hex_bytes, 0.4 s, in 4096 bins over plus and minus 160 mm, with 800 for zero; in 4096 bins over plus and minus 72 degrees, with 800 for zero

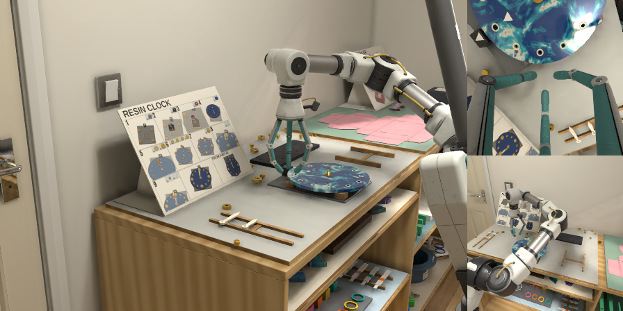R 154 495 1449, 0 100 0, -9 0 -100, 35, tips 0 -24 200, 21 12 199, -21 12 199. Base. Camera 1418, 0 30 95, 100 0 0

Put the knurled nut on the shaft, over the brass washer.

454A90876800800800CCD800800800800800800800800800800800800
